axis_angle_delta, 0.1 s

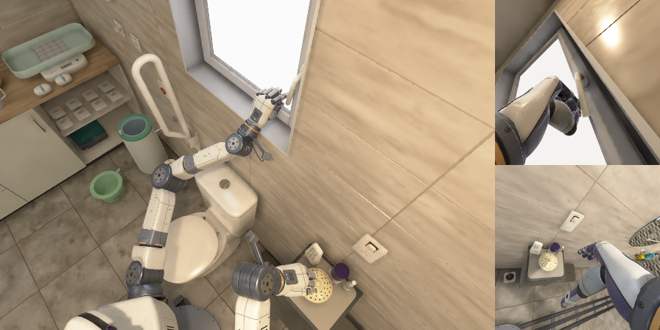R 512 86 1329, 0 0 -100, 100 0 0, 96, tips 15 -12 123, 21 106 124, 4 106 125, -13 107 122, -28 104 102. L 633 595 1512, 86 51 0, 0 0 -100, 0, tips 21 -45 81, 17 -47 124, 6 -43 74, -10 -40 66, -22 -39 60. Base. Camera 378 -31 2168, 10 51 -85, 98 -21 -1

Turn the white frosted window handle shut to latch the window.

right position: 0.1 -0.1 0.0; rotation: 0.54 0.84 -0.05 0.1
left position: 0.8 -1.2 -0.3; rotation: 0.26 0.90 -0.35 0.4; index: 0.0 0.4 -0.2; middle: 0.0 0.0 0.0; ring: 0.0 0.0 0.0; little: 0.0 0.0 0.0
base: 0.0 0.0 0.0
